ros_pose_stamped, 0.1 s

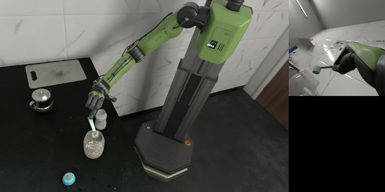R 586 -388 180, 95 10 -29, 26 23 94, 0, tips 15 38 124, 17 50 125, 6 44 63, -10 43 56. Camera 1062 -133 854, -72 -10 -69, -31 93 19
pose: {position: {x: 0.5858, y: -0.3883, z: 0.1801}, orientation: {x: 0.474, y: 0.647, z: 0.401, w: 0.443}}
gripper: {position: 0.0000}
thumb: {thumb_x: 0.0155, thumb_y: 0.0382, thumb_z: 0.1244}
index: {index_x: 0.0170, index_y: 0.0503, index_z: 0.1252}
middle: {middle_x: 0.0064, middle_y: 0.0445, middle_z: 0.0628}
ring: {ring_x: -0.0100, ring_y: 0.0431, ring_z: 0.0557}

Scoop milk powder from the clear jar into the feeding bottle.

pose: {position: {x: 0.5856, y: -0.3885, z: 0.1799}, orientation: {x: 0.474, y: 0.647, z: 0.400, w: 0.443}}
thumb: {thumb_x: 0.0191, thumb_y: 0.0526, thumb_z: 0.1195}
index: {index_x: 0.0179, index_y: 0.0446, index_z: 0.1230}
middle: {middle_x: 0.0064, middle_y: 0.0446, middle_z: 0.0628}
ring: {ring_x: -0.0100, ring_y: 0.0423, ring_z: 0.0562}
